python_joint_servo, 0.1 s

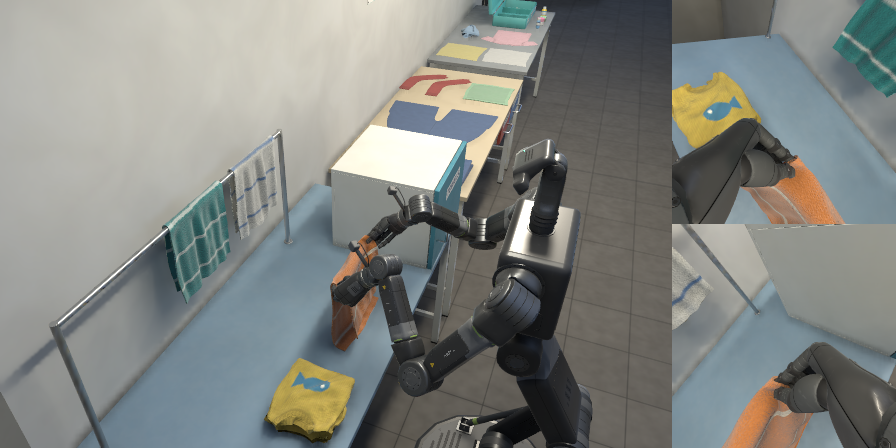R joints 31 29 -28 118 17 -95 126, 519 -174 265, 56 57 -60, 38 -82 -42, 0, tips 15 42 125, 21 53 126, 1 52 126, -12 47 122, -28 49 110. L joints 32 13 -32 115 4 -100 124, 521 90 266, 55 -58 -60, -39 -82 42, 0, tips 15 -39 126, 21 -54 127, 2 -50 126, -13 -47 122, -28 -50 110. Torso joints 392. Base. Camera -23 1294 1439, 34 -74 -58, -92 -40 -2
right.servo_j([0.536, 0.499, -0.486, 2.066, 0.294, -1.650, 2.203])
right.gripper.move(0.000)
right.move_thumb(0.015, 0.042, 0.125)
right.move_index(0.021, 0.053, 0.126)
right.move_middle(0.001, 0.052, 0.126)
right.move_ring(-0.012, 0.047, 0.122)
right.move_little(-0.028, 0.049, 0.110)
left.servo_j([0.559, 0.226, -0.553, 2.004, 0.065, -1.744, 2.164])
left.gripper.move(0.000)
left.move_thumb(0.015, -0.039, 0.126)
left.move_index(0.021, -0.054, 0.127)
left.move_middle(0.002, -0.050, 0.126)
left.move_ring(-0.013, -0.047, 0.122)
left.move_little(-0.028, -0.050, 0.110)
torso.move(0.392)
base.move(0.000, 0.000, 0.000)

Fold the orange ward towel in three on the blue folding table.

right.servo_j([0.600, 0.464, -0.491, 1.938, 0.353, -1.675, 2.164])
right.move_thumb(0.022, 0.087, 0.096)
right.move_index(0.018, 0.024, 0.111)
right.move_middle(0.005, 0.038, 0.118)
left.servo_j([0.622, 0.211, -0.543, 1.876, 0.142, -1.758, 2.149])
left.move_thumb(0.022, -0.089, 0.095)
left.move_index(0.019, -0.025, 0.112)
left.move_middle(0.006, -0.037, 0.118)
left.move_little(-0.028, -0.049, 0.110)
